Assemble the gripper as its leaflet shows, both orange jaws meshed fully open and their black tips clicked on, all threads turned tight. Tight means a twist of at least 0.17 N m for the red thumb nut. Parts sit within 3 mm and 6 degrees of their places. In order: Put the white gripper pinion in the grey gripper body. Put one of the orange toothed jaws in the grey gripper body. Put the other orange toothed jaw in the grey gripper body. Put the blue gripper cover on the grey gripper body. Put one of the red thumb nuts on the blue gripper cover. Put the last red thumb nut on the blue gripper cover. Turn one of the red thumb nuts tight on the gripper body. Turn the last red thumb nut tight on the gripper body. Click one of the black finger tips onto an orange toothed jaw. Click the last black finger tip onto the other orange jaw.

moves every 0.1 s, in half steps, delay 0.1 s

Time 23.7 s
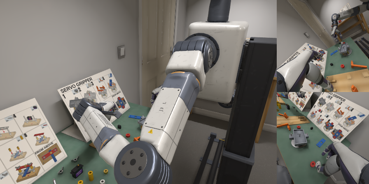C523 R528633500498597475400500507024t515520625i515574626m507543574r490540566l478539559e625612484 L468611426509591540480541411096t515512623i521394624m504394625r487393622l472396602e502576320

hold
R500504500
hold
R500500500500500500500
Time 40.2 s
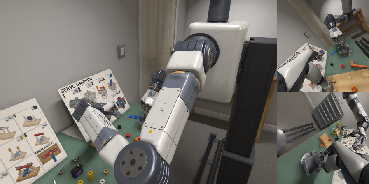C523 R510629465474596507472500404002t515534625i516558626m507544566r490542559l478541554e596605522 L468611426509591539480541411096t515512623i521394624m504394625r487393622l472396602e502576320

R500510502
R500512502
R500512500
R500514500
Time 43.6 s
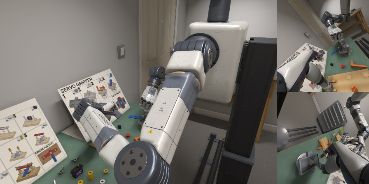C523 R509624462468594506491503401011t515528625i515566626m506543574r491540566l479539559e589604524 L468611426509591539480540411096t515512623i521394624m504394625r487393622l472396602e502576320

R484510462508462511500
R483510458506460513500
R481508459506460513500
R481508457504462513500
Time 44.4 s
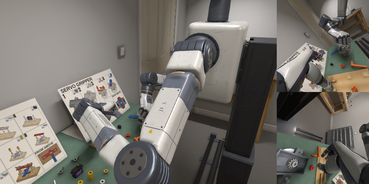C523 R501627446451587492540514410011t515528625i515566626m506543574r491540566l479539559e572602520 L468611426509591539480540411096t515512623i521394624m504394625r487393622l472396602e502576320

R485520468500462514500
R488524478498462512500e482500489
R491528485498462512500
R495532493498466512500
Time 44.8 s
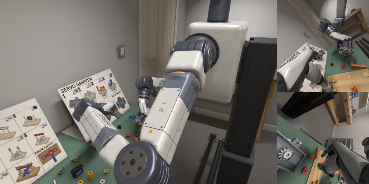C523 R498631440447582479561519423011t515528625i515566626m506543574r491540566l479539559e566602517 L468611426509591539480540411096t515512623i521394624m504394625r487393622l472396602e502576320

R497534496498474511500
R500524500499486506500
hold
R500502500500498500500
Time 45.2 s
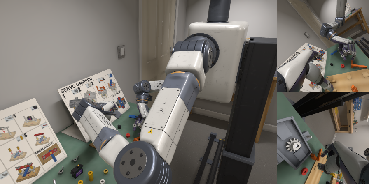C523 R497636439446579470571522433011t515528625i515566626m506543574r491540566l479539559e566602517 L468611426509591539480540411096t515512623i521394624m504394625r487393622l472396602e502576320

hold
hold
hold
R500514500
R502530500500502500500
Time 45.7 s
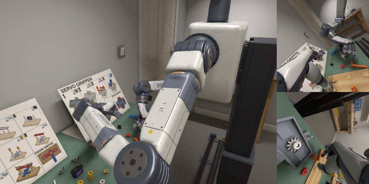C523 R497637439447579469571522433011t515528625i515566626m506543574r491540566l479539559e566601517 L468611426509591539480540411096t515512623i521394624m504394625r487393622l472396602e502576320

R502542500
R500540500
R500532500
R500524500
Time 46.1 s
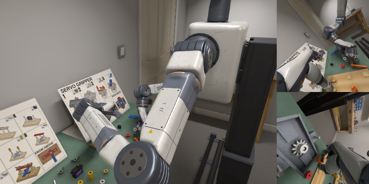C523 R497643439447579470570522432011t515528625i515566626m506543574r491540566l479539559e567603516 L468611426509591539480541411096t515512623i521394624m504394625r487393622l472396602e502576320

hold
R500504500
hold
Rt500506500i500494500
R500500500
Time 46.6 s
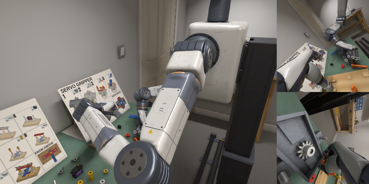C523 R498646439447579470570522432011t515528625i515566626m506543574r491540566l479539559e568603516 L468611426509591539480541411096t515512623i521394624m504394625r487393622l472396602e502576320

Rt500506500i501494500
Rt500506500i501494500
Rt500505500i501494500
Rt500502499i500497499
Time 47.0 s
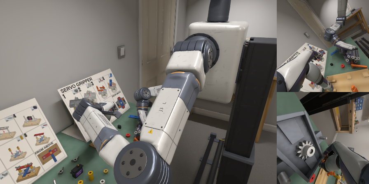C523 R498646438446579470570522432001t515535625i516559626m506544574r491540566l479539559e568603516 L468611426509591539480541411096t515512623i521394624m504394625r487393622l472396602e502576320

Rt501507497i501493497m500500499r500500499
Rt501513495i502488495m500500497r500500497l500500498
Rt502516495i503486495l501500497
Rm500500497r500500497
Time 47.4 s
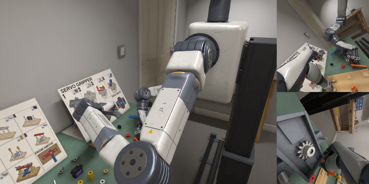C523 R498646439447579470570522432000t515536624i516557625m506544573r491540565l479539559e568603516 L468611426509591539480541411096t515512623i521394624m504394625r487393622l472396602e502576320

Ri502486495m500500497r500500497l501501497
Rt501514495m500500497
R500498500m500500497r499500497l500500498
R500494500m500500497r499500497l500500498
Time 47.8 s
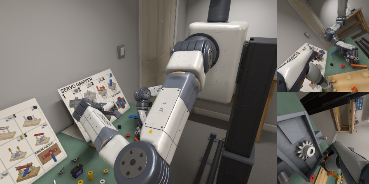C523 R498646439446579470570522432000t515537624i516557626m506544569r491540561l479540555e568603516 L468611426509591539480541411096t515512623i521394624m504394625r487393622l472396602e502576320

R500486500
R500478500m500500497r500501498l500501498
R500468500
R500460500m500500497r500501498l500501498
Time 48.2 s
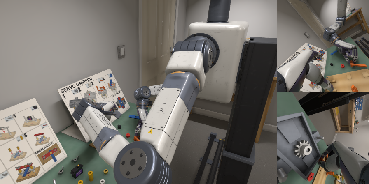C523 R498644439446579470570522432000t515537624i516557626m506544566r490540558l479540553e568603516 L468611426509591539480541411096t515512623i521394624m504394625r487393622l472396602e502576320

R500464500
R500480500
Rm500501499r500502499l500501500
hold
